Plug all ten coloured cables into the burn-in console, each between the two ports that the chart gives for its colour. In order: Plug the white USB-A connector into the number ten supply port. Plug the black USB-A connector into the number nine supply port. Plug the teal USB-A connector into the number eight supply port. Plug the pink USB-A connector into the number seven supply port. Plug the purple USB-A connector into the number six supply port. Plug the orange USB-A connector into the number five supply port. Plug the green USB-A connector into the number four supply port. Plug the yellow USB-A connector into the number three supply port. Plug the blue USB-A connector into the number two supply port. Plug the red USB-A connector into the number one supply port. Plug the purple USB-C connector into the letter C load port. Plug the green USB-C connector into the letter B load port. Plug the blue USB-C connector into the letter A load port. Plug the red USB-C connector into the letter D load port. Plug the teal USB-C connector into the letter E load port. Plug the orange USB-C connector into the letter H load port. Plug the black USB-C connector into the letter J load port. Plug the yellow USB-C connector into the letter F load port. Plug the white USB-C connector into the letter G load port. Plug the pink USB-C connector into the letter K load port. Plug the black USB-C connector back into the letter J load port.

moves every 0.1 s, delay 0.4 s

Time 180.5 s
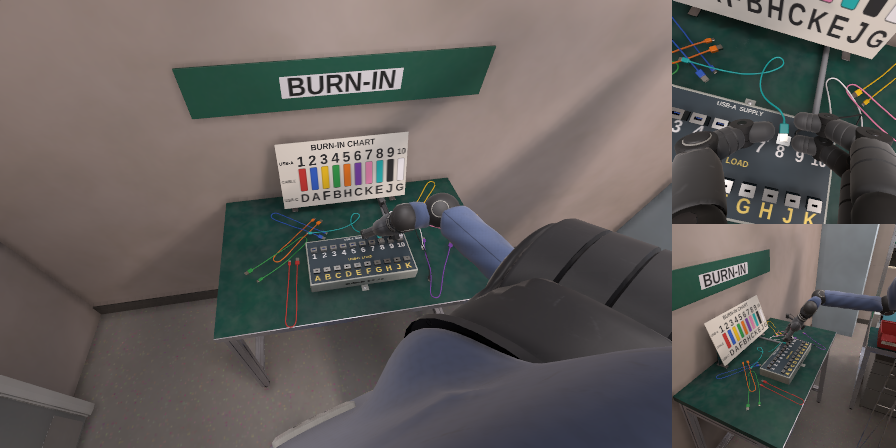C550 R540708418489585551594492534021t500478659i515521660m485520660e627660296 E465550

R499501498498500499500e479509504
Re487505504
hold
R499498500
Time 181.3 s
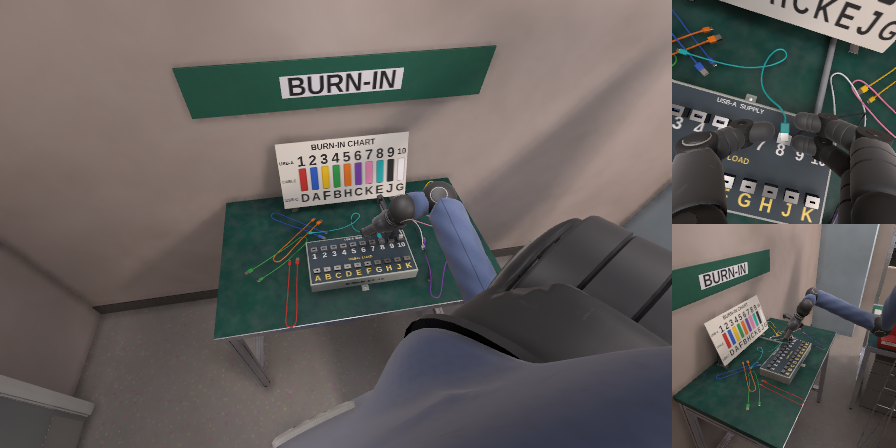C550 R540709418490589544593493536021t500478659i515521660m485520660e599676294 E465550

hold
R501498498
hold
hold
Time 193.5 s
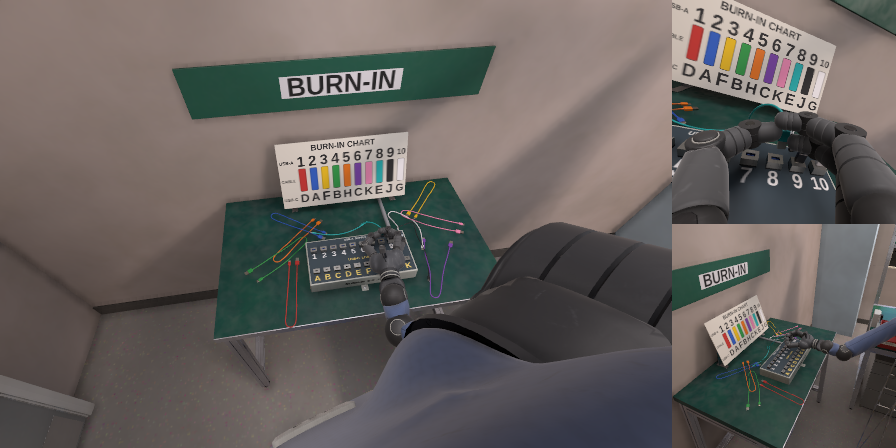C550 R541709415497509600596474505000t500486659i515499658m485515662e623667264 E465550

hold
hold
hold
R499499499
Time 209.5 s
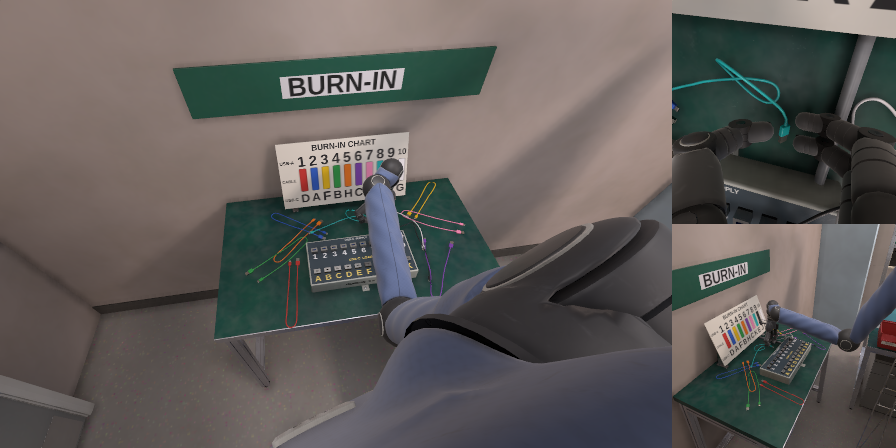C550 R537730445484599498596516525024t500476658i515523660m485522660e541679321 E465550

R500498499t500504500i500495500m500495500
R500498498500500500500i500496500m500496500
Rt500503500i500497500m500497500
Rt500500499i500498499m500498499
R499499499
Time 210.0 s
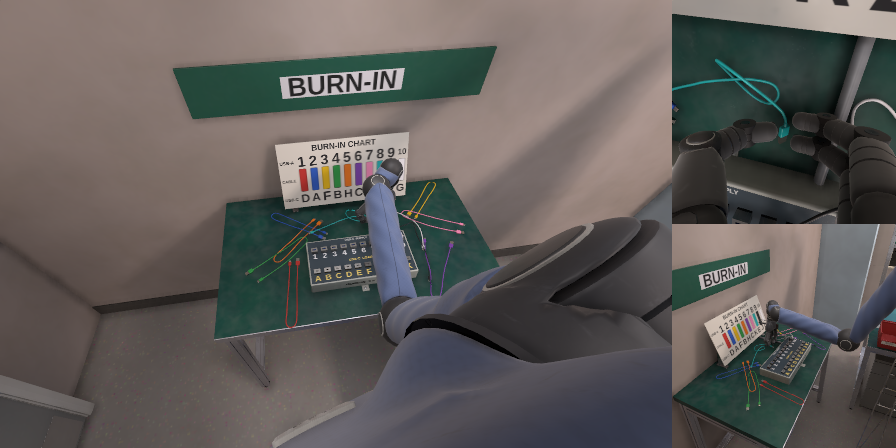C550 R537730446485599498596515525014t500482658i515518660m485518660e542679321 E465550

R499501499t500502499i500497499m500497499
R499502499t500501500i500499500m500499500
R499502498t500503499i500498499m500498499
R499502498t500500501i500501501m500501501
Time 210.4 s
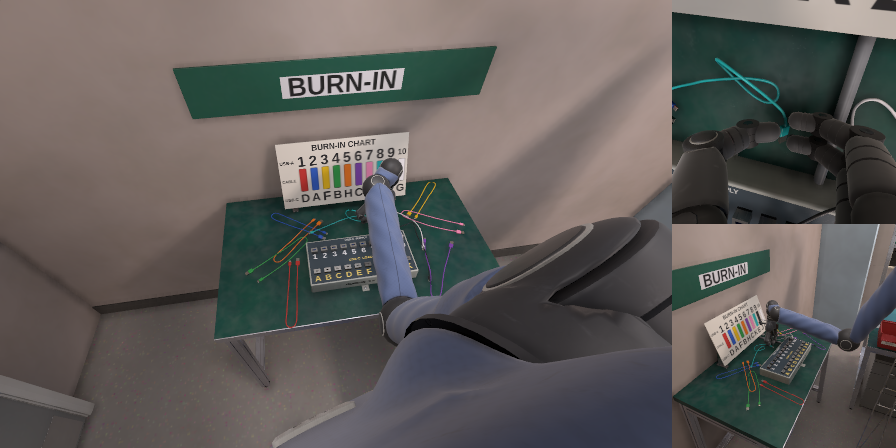C550 R537730446484599498596516525008t500484658i515514660m485514660e541679321 E465550

R500503498
R500502499
R500502499
R500502499
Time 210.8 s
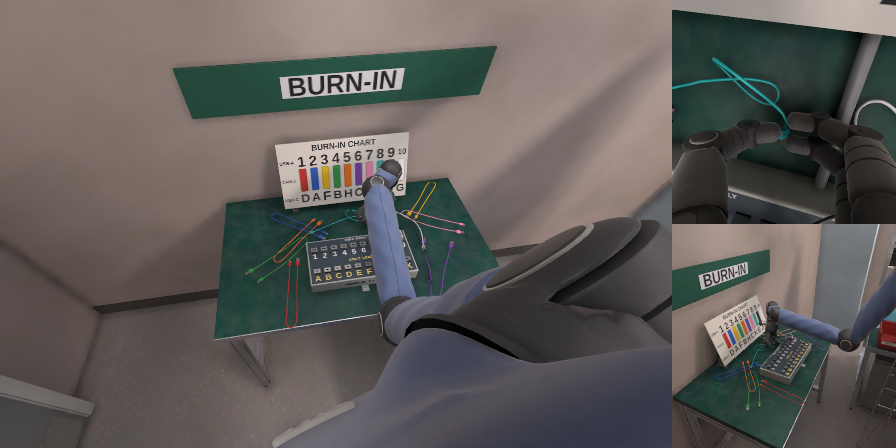C550 R537732445485599498596516525005t500486657i515513659m485512659e540679321 E465550

R500502499
R499502499
R499503498
Rm500501501
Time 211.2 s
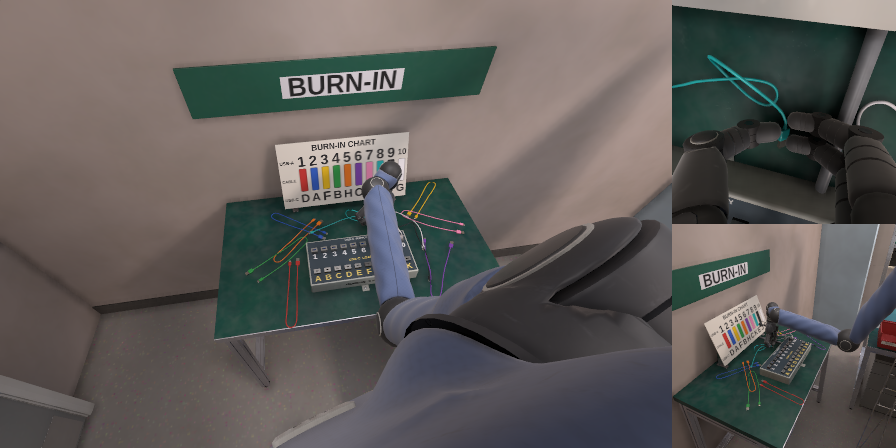C550 R537734446484599498596516525006t500485659i515513660m485513660e539679321 E465550

R500498499
hold
Rm500501502
Rm500501501
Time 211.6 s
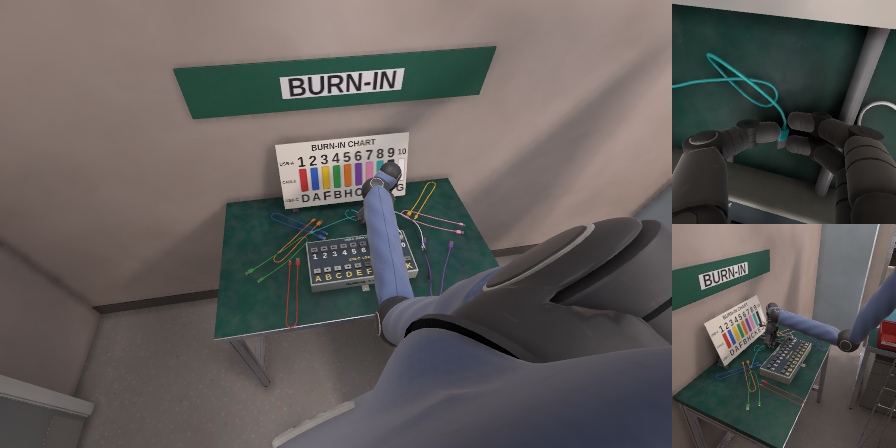C550 R537734446485599498596516525007t500484659i515513660m485513659e539679321 E465550

hold
hold
R499499498501500498500
R499499498501500495500t500501500m500499500
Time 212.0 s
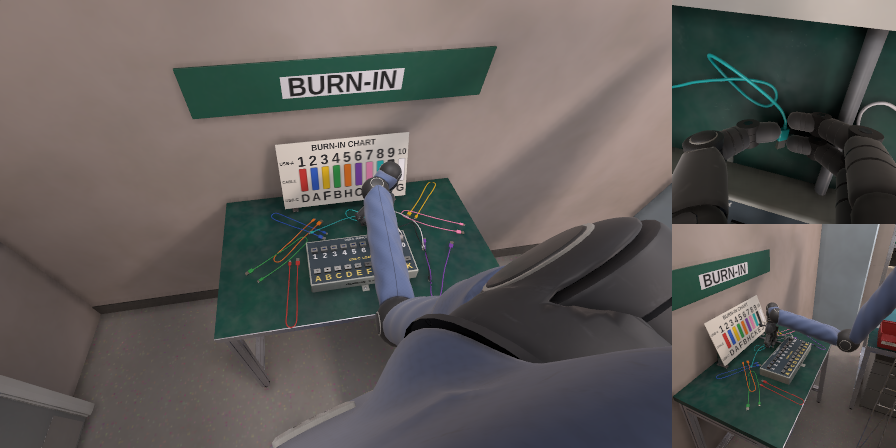C550 R537734446485599498596516525007t500484659i515513660m485514660e539679321 E465550

R499499498501500492500t500499500i500502500m500501500
R499500498501500491500t500498500
R498500498502500491500m500501499
R498500499502500492500
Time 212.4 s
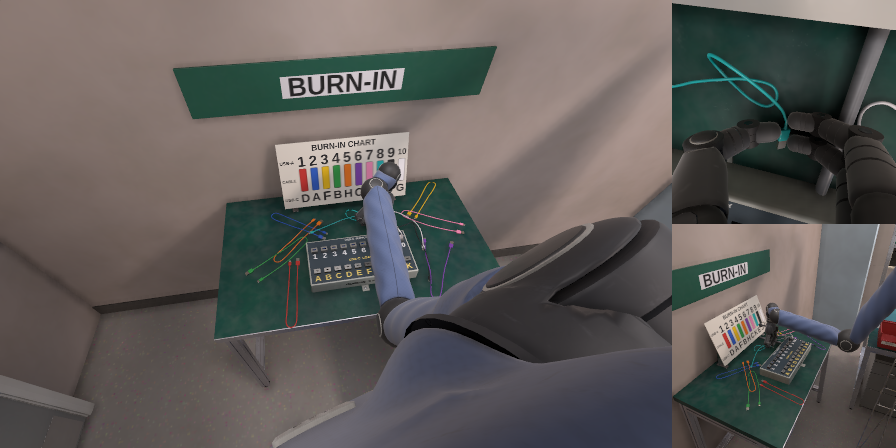C550 R537734446488599498596512525007t500485659i515513660m485515661e541679320 E465550

R498501498501500494500
R499500499
R499500499
R500500499500500502500
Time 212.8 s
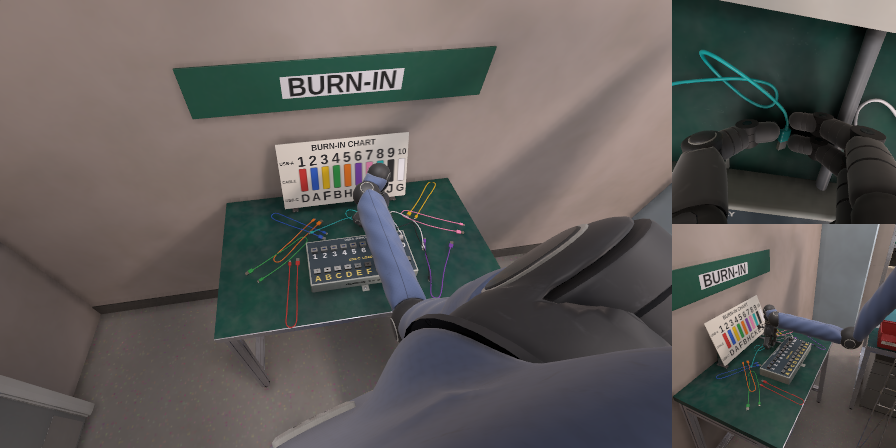C550 R537735445502600500597498525010t500483659i515515660m485516660e551679320 E465550

R500500499
hold
hold
R499499499t500499501
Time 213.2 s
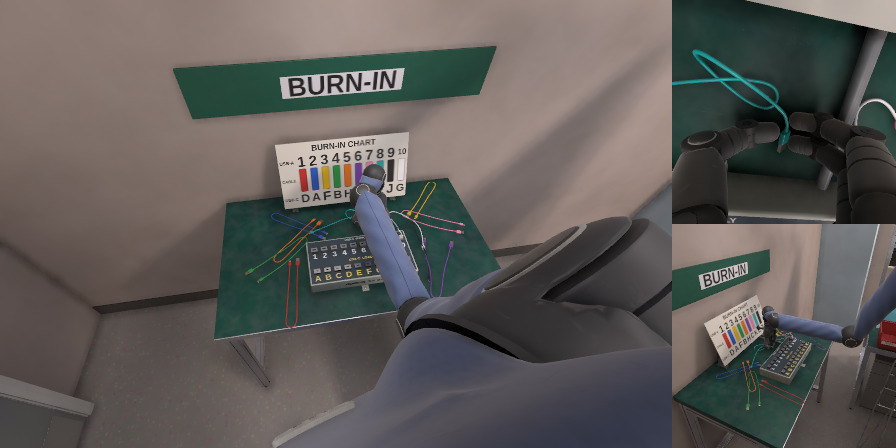C550 R537736446503600501597497525010t500483658i515515660m485516660e551679320 E465550

R499499500t500504501i500496500m500496500
R499499500i500495500
Rm500495500
R500499499t500498500i500495500m500501500
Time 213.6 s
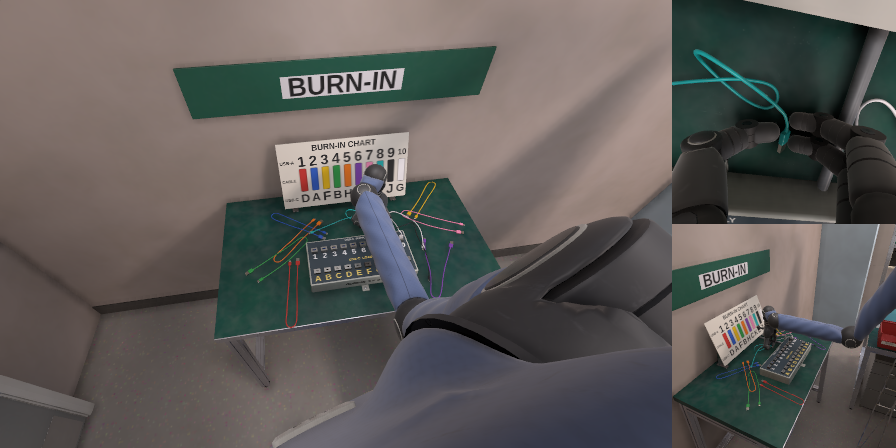C550 R536736446503600501597497525010t500483658i515515660m485516660e551679320 E465550

Ri500495500
Ri500495500
Ri500495500
Ri500495500
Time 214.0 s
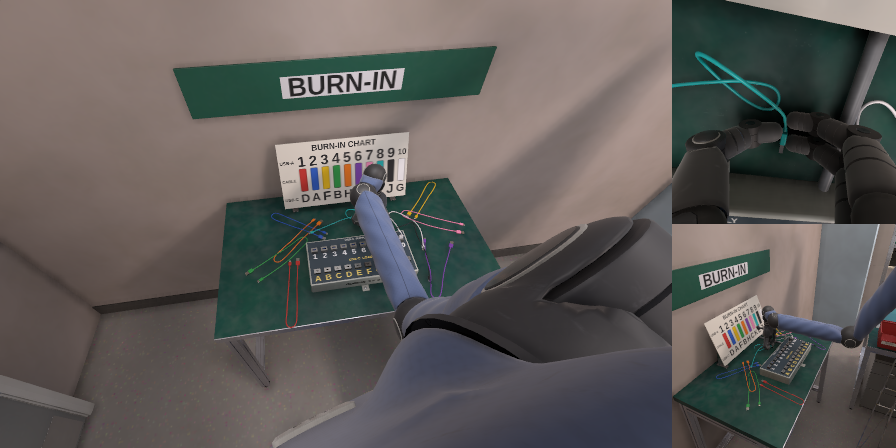C550 R536736446503600500597497525003t500486658i515511660m485512660e551679321 E465550

Rt500501500i500499499m500499499
Rt500504499i500499499m500497499
Rt500506498i500497498m500495498
hold
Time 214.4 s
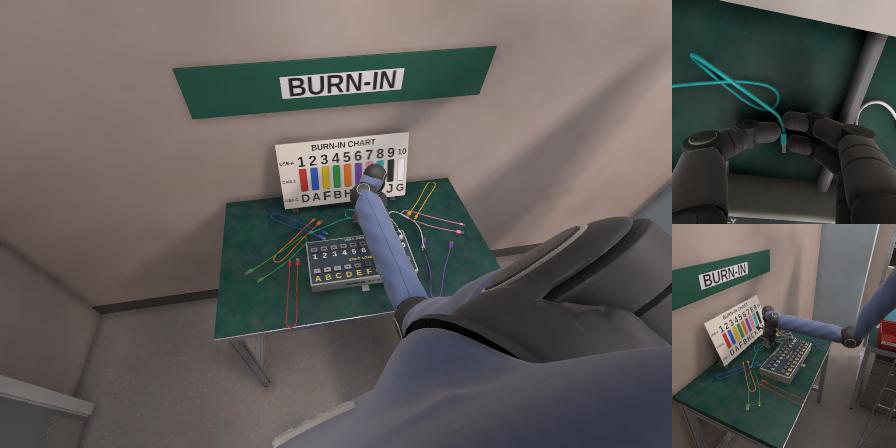C550 R536736446503600501597497525004t500484658i515506660m485515660e551679321 E465550

Rt500505498i500496498
Rm500496498
hold
hold
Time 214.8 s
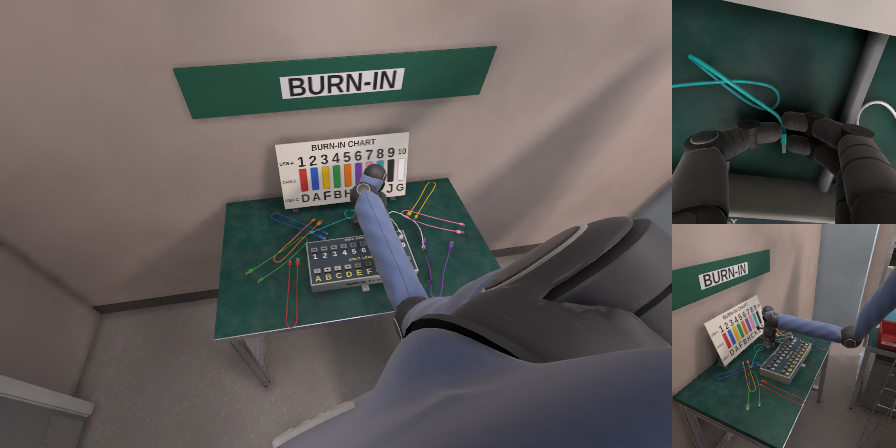C550 R536736446503600501597497525001t500486658i515506660m485513659e551679321 E465550

Ri500496498
hold
hold
R500496499t500506497i500495497m500495498
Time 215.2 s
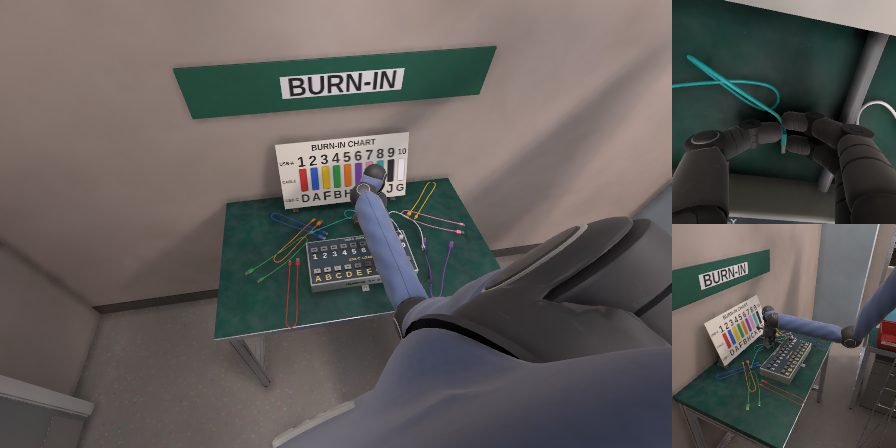C550 R536736446503600501597497525000t500487658i515506660m485513659e551679320 E465550

R501493499t500509495i500492495m500492496
R501490499
R500487499t500509495m500492496
R499483499i500492496
R500482499
R500488499
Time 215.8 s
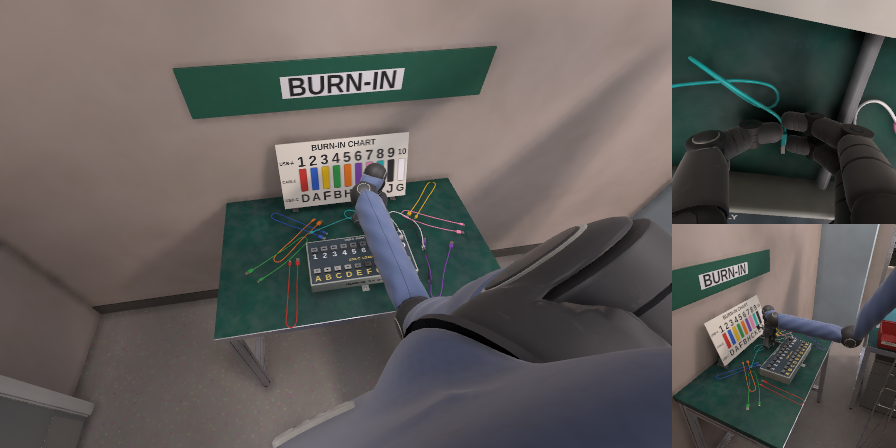C550 R537734446503600500597497525000t500488657i515505659m485512659e552679321 E465550

Rt500509495
hold
R500498499
hold
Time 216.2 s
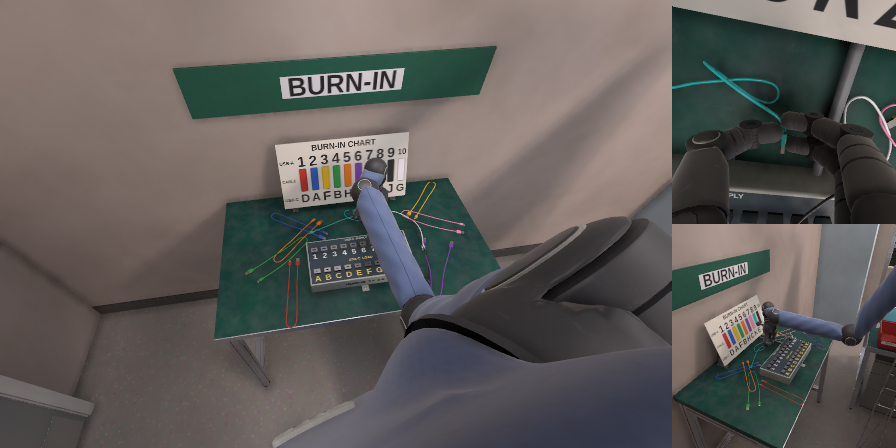C550 R536728446503600501597497525000t500488657i515505660m485512659e555678322 E465550

hold
R501498499 B500501500
R503498499i500491495 B501502500
R504498499m500492496 B502503500
R504498500 B502505500
R505498500 B503506500
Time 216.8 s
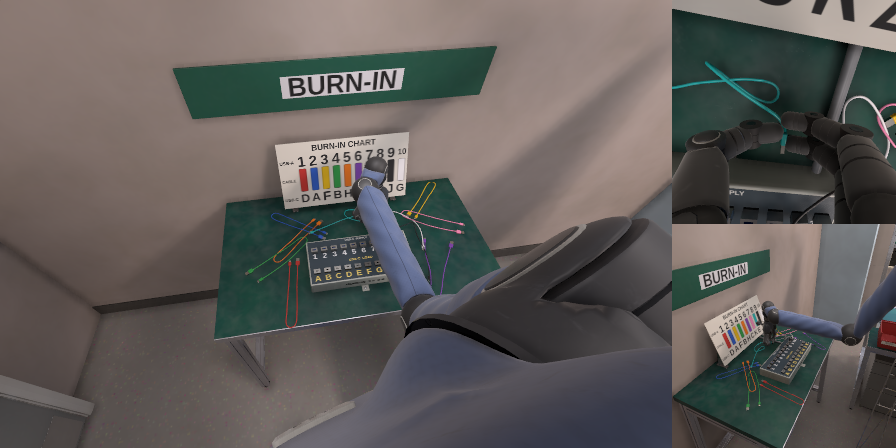C550 R536728446503600500597497525000t500488657i515505660m485512659e555678322 E465550

R507498500 B503507500
R508498500 B503507500
R509498500 B504508500
R511498501 B505510500
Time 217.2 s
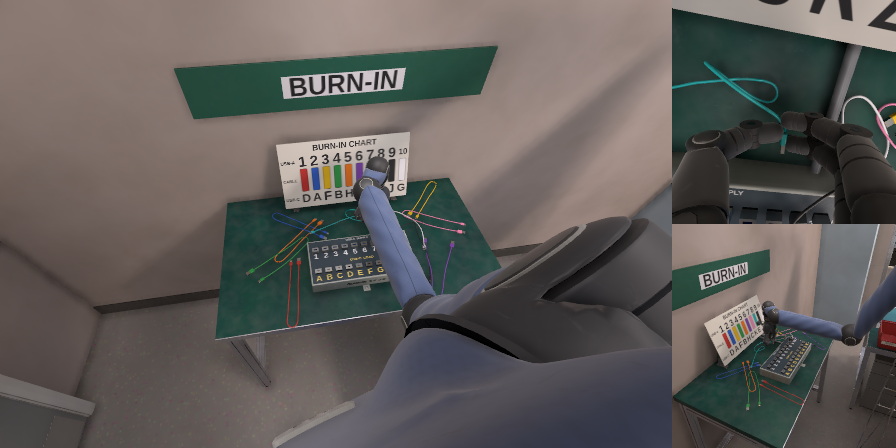C550 R538728446502600500597497525000t500488657i515505660m485512659e555678322 E465550

R512499501 B505511500
R511498501 B505511500
R513498501 B506512500
R515498501 B506513500
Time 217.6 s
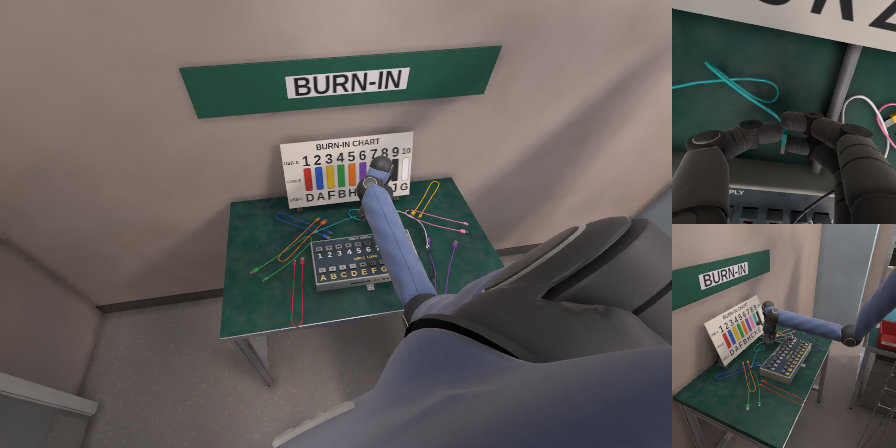C550 R542728447502600500597498525000t500488657i515505660m485512659e555678322 E465550

R515498501 B506513500
R515498501 B507514500
R516498501 B507515500
R515498501 B507515500
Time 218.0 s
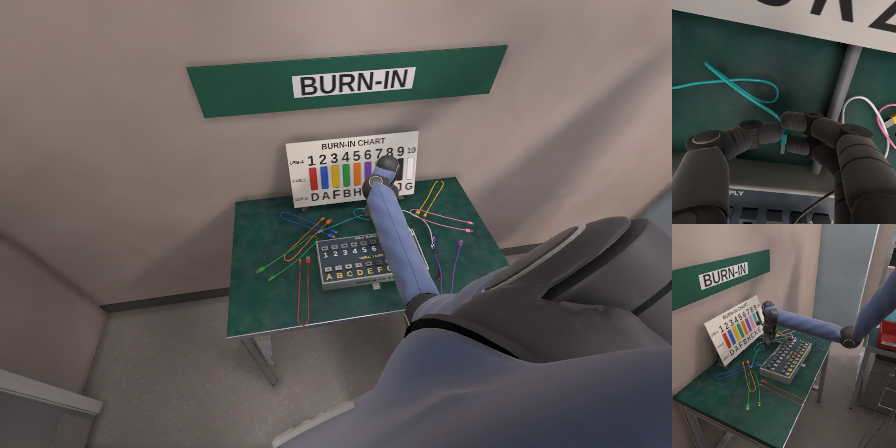C550 R548728448502600500597498525000t500488657i515505660m485512659e557678322 E465550

R516498501 B507515501
R517498502 B507515500
R517498502 B507515500
R517498502 B507516500
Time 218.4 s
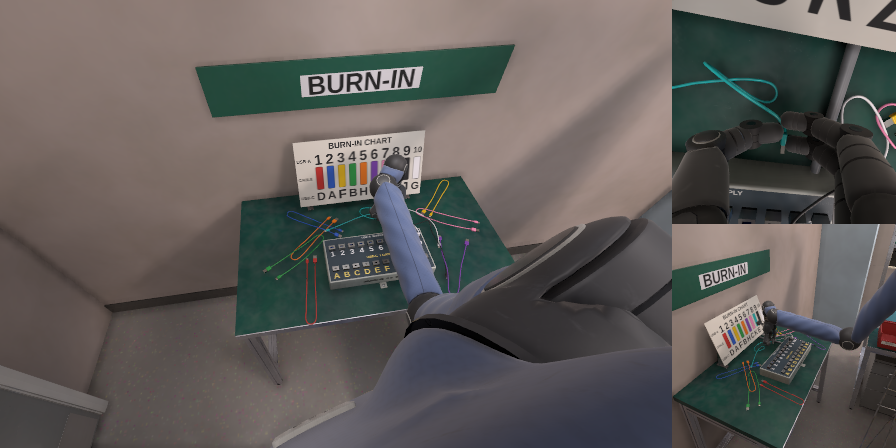C550 R554728449502600500597498525000t500488657i515505660m485512659e558678322 E465550

R517498502 B507516500
R516498502 B508515500
R516498502 B508515500
R516499502 B507515500
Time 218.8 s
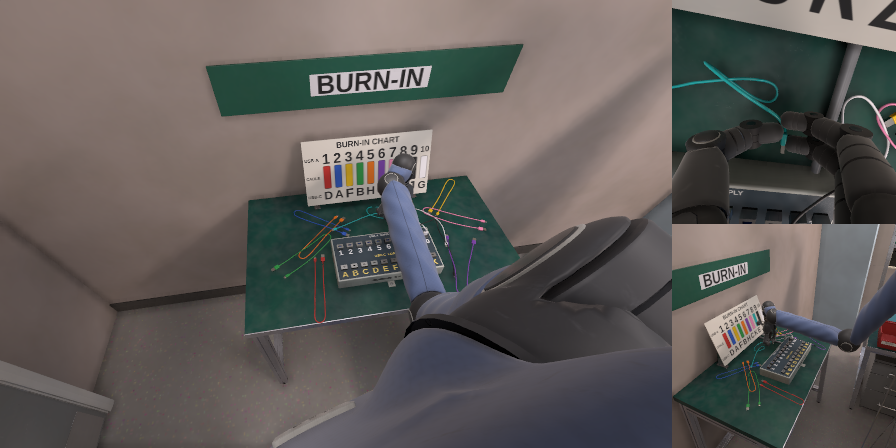C550 R561728450502600500597498525000t500488657i515505660m485512659e559677323 E465550

R516498501 B506515500
R515497500 B506514500
R514497500 B507514500
R514498501 B507513500
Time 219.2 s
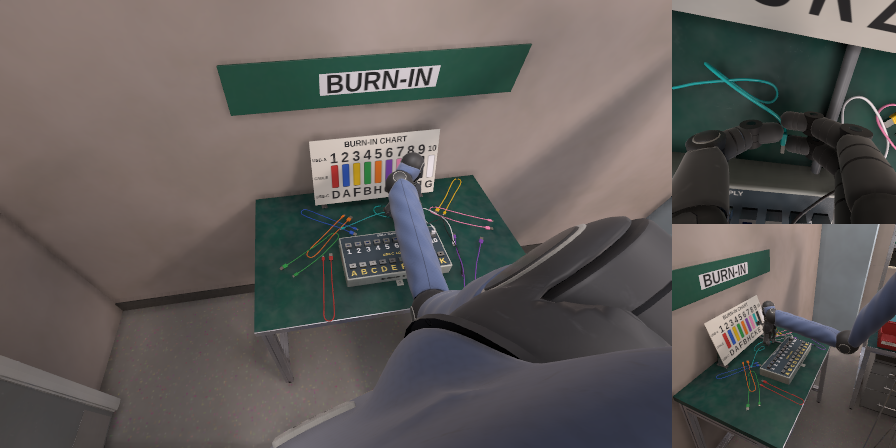C550 R569728451502600500597498525000t500488657i515505660m485512659e561676325 E465550

R513499502 B506512500
R512499502 B505512500
R512498501 B505511500
R511497500 B504510500
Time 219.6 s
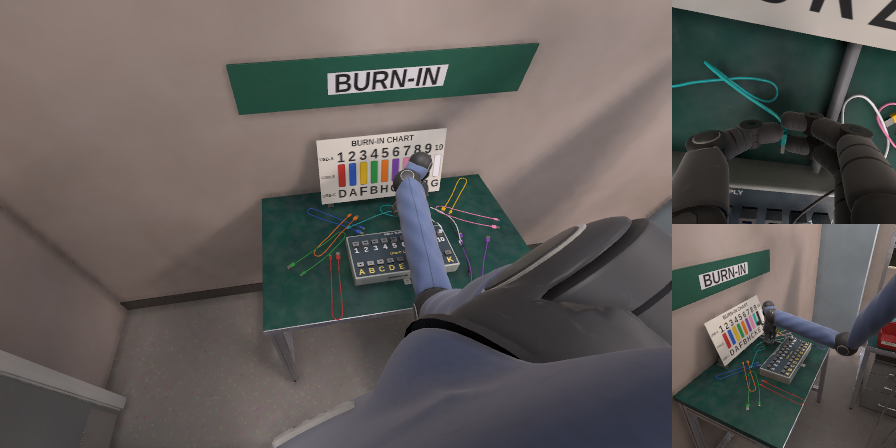C550 R575728452502600500597498525000t500488657i515505660m485511659e562676326 E465550

R510497500 B504509500
R508498500 B504508500
R507498500 B503507500
R506499500 B503506500
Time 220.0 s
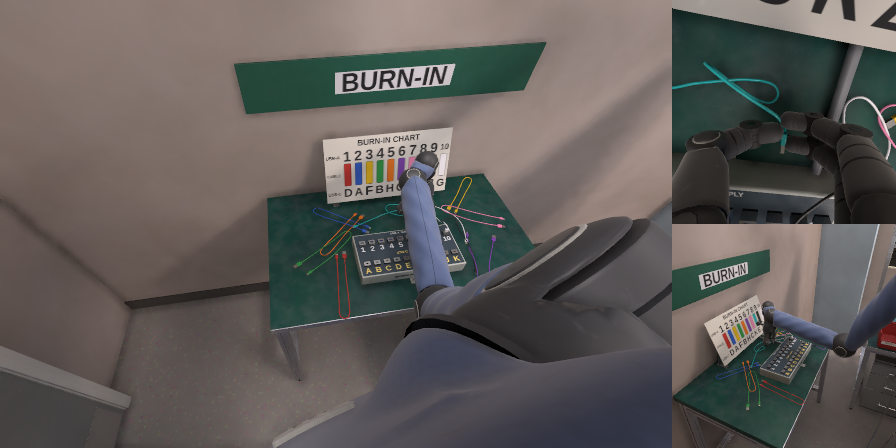C550 R580728453502600500597498525000t500488657i515505660m485511659e563675327 E465550

R506498499 B503505500
R504498499 B502504500
R502498499
R501498499
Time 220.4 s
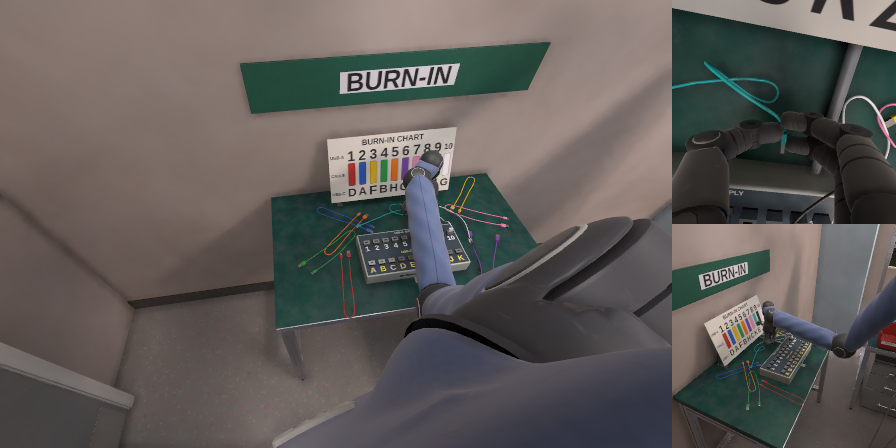C550 R584728454502600500597498525000t500488657i515505660m485511659e564675327 E465550

hold
hold
hold
hold
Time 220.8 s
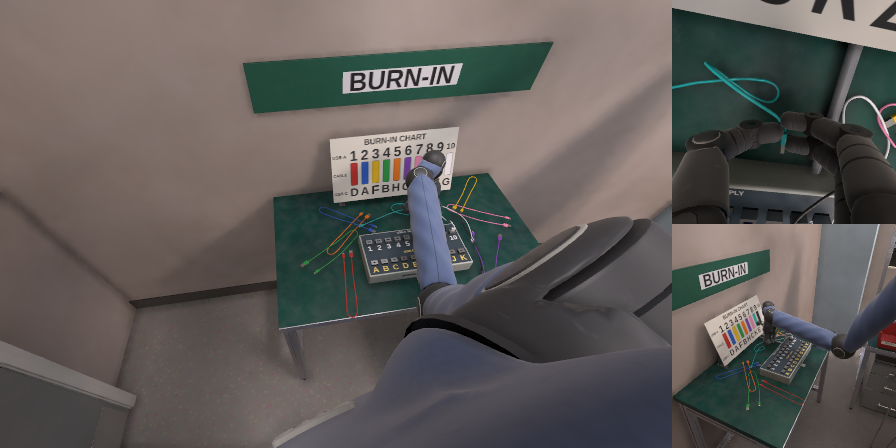C550 R586728454502600500597497525000t500488657i515505660m485511659e565674328 E465550

hold
hold
hold
hold
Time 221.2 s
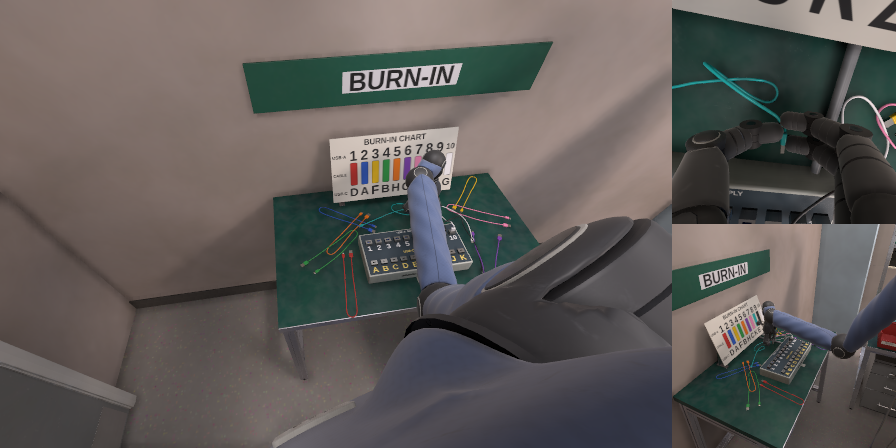C550 R585728454502600500597498525000t500488658i515505659m485511659e565674328 E465550

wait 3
Rt500510495
hold
hold
R500493499m500491496
R500486498501500499500
R501475496507499495500
R500467493514499491500
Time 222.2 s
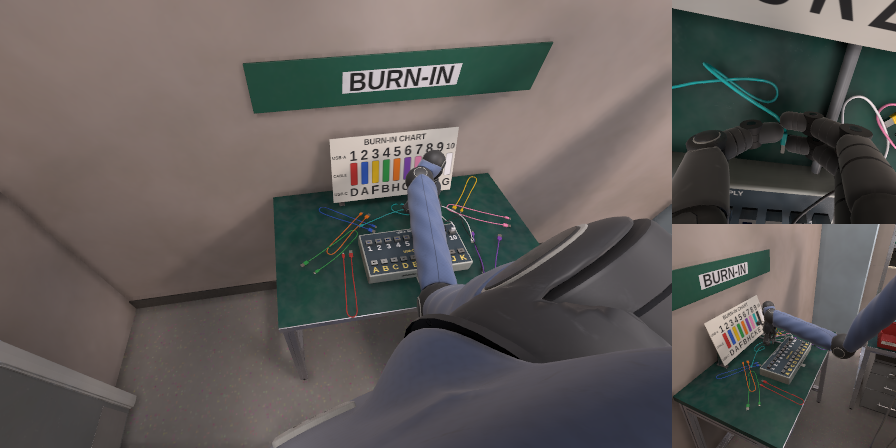C550 R585728454502600500597498525000t500488658i515504659m485512659e565674328 E465550

R499467490523499486500
R499472488531499482500e507521440
R500478487533499483500e486524433
R501482488532501486500e463524433
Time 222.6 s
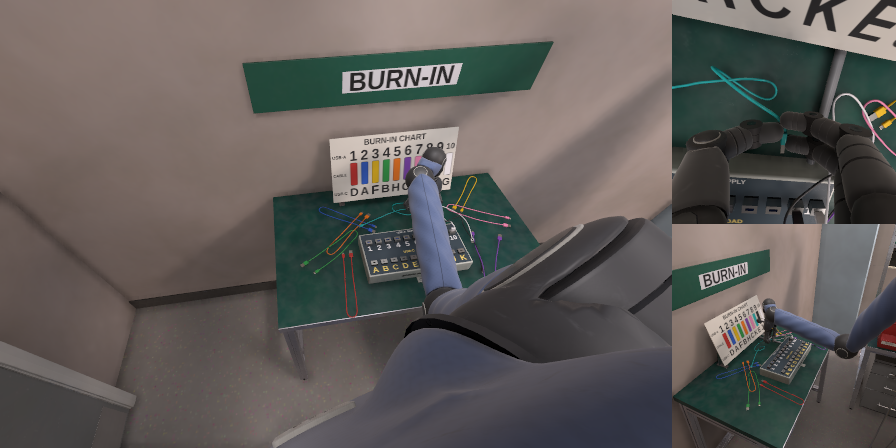C550 R586719453510599511596488525000t500488658i515505660m485511660e570677320 E465550

R501486489531503488500e455520433
R501487488531505490500e461514435
R501487485533509492500e471509439
R502487484536512494500
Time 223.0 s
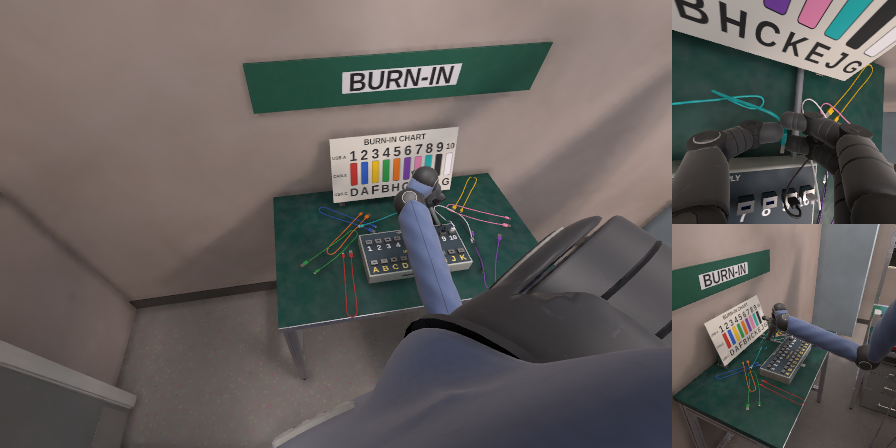C550 R586709451530580552590458514000t500488658i515505660m485511660e567686295 E465550

R502486481535520498500
R503486477533530503500
R502489477526535505500
R501493479517535506500
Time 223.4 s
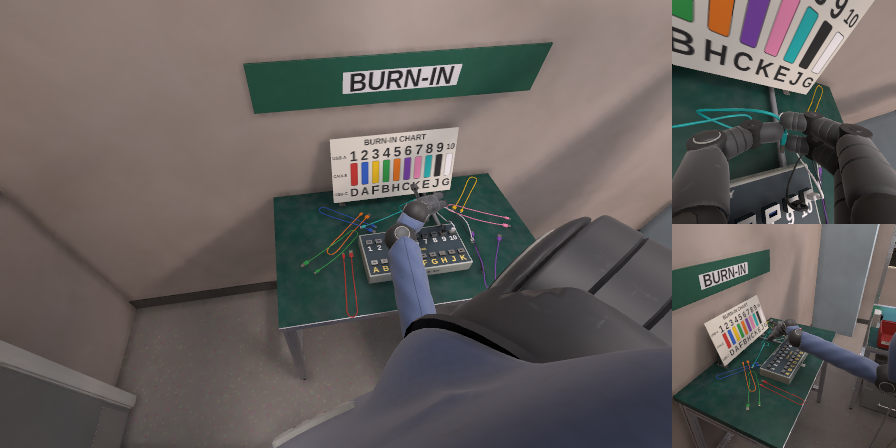C550 R588703446545546576584449481000t500488658i515505660m485511660e554690270 E465550

R502496480511534507500
R506505477512535505500e442482558
R509515474514537501500
R508521477511530497500e458478555
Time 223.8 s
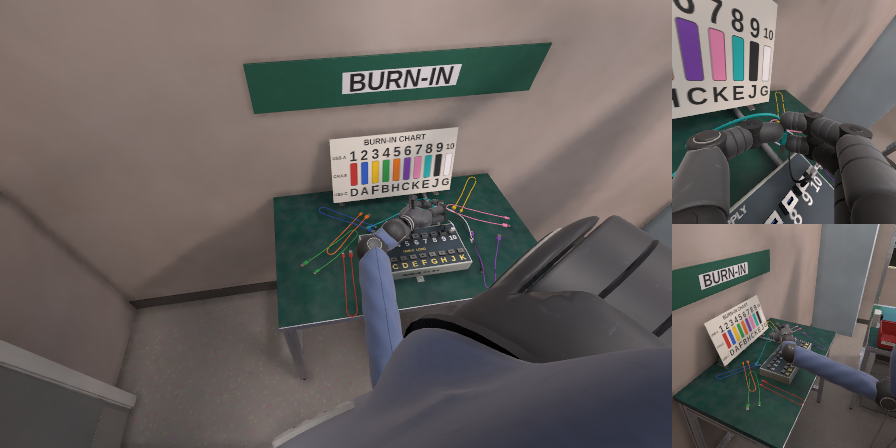C550 R590699437575524562566471431000t500488658i515505660m485511660e525689275 E465550

R504524484506519495500e467480542
R502520489502512496500e479484533
R501512493499509499500e486486530
R501505497499506500500t500510494e491490522
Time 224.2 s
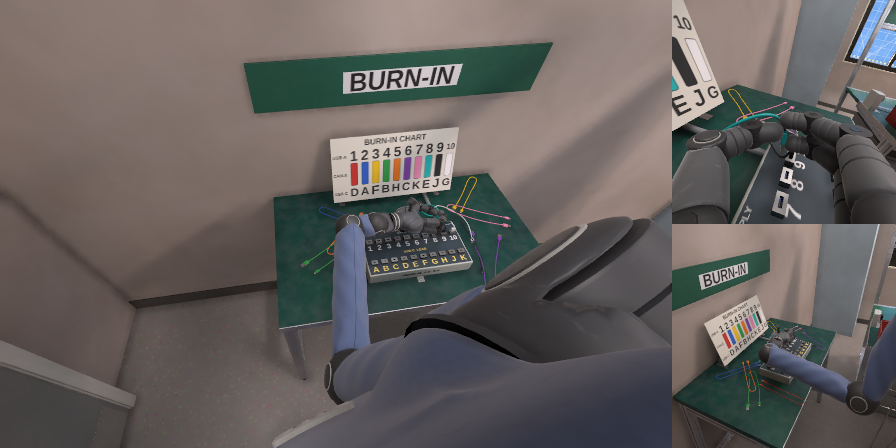C550 R595704427595519526528488405000t500488658i515504660m485511660e505681296 E465550

R500501499
hold
hold
R500498498500500501500
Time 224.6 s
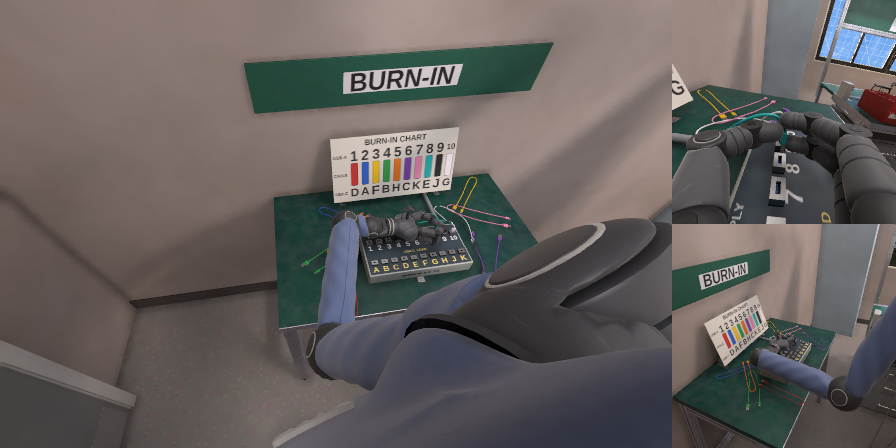C550 R596711424598515513515489402000t500488658i515504659m485511660e498676305 E465550

hold
hold
hold
hold
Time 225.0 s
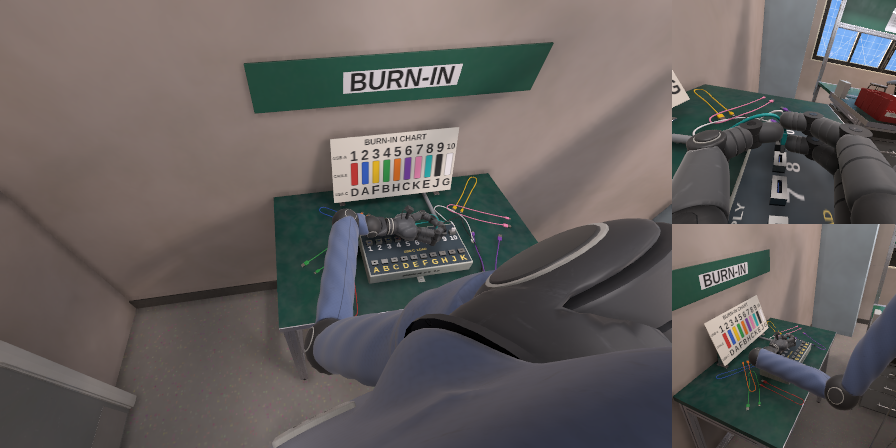C550 R596711423598515512514489402000t500488658i515504659m485511660e498676306 E465550

hold
hold
hold
hold
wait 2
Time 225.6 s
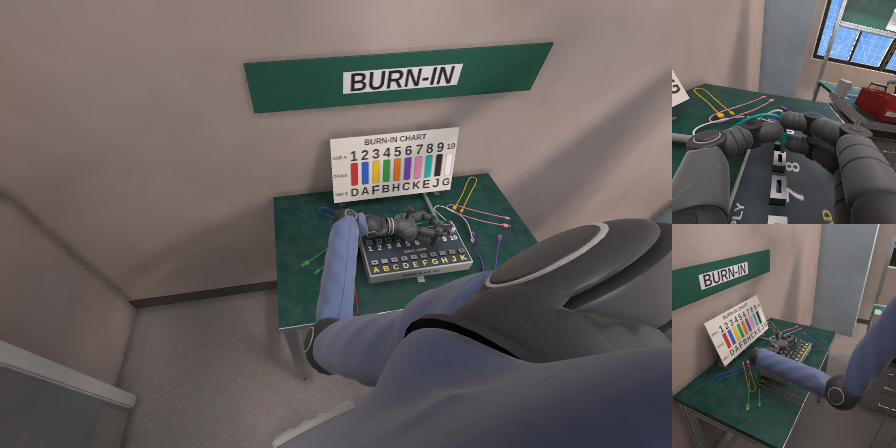C550 R596711423598516512514489402000t500488658i515504659m485511660e498676306 E465550

hold
hold
hold
hold
hold
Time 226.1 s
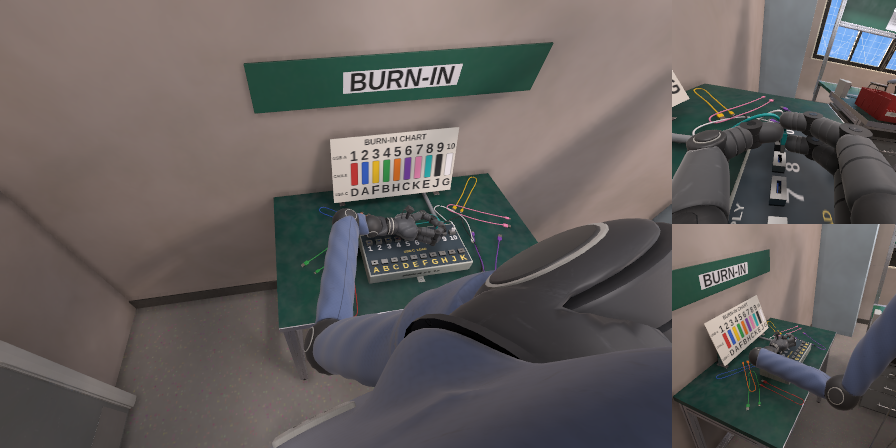C550 R596711423598516512514489402000t500488658i515504659m485511660e498676306 E465550

hold
hold
hold
hold
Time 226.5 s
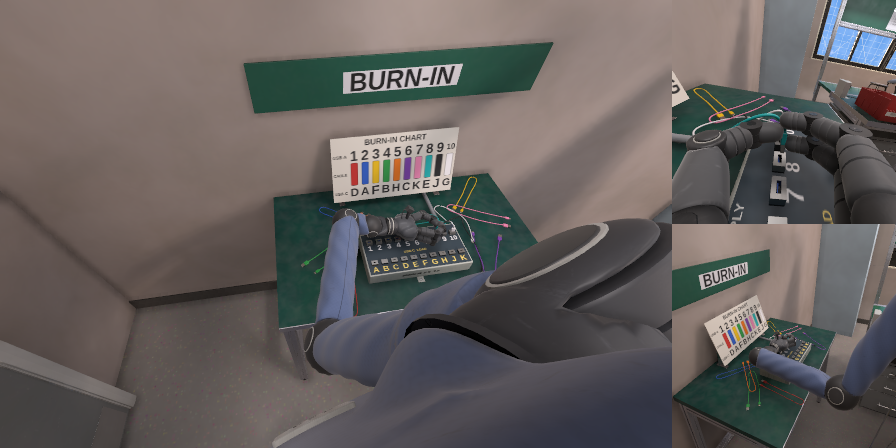C550 R596711423598516512514489402000t500488658i515504659m485511660e498676306 E465550

hold
hold
hold
hold
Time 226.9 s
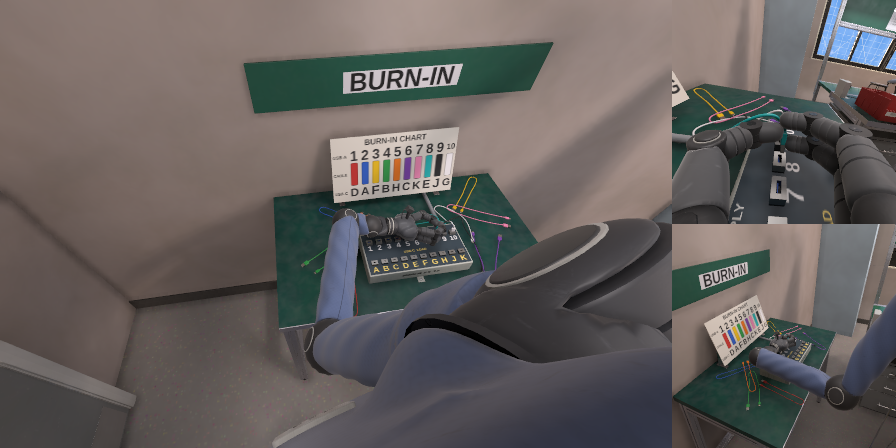C550 R596711423598516512514489402000t500488658i515504659m485511660e498676306 E465550

hold
hold
hold
hold
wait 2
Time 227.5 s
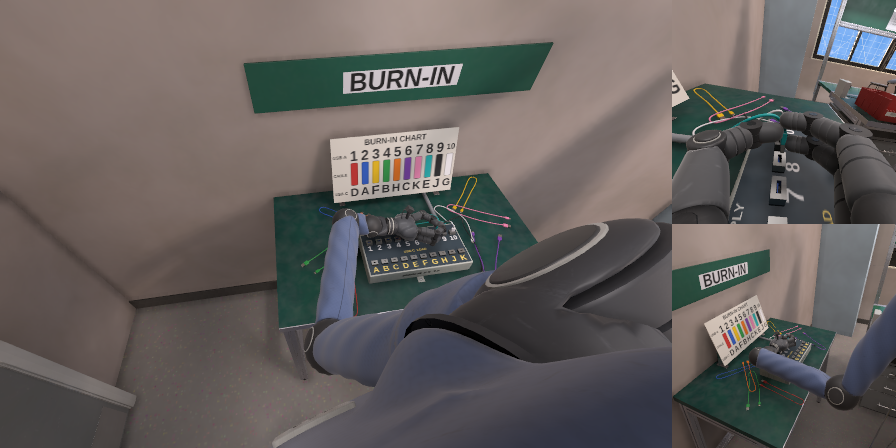C550 R596711423598516512514489402000t500488658i515504659m485511660e498676306 E465550

hold
hold
hold
hold
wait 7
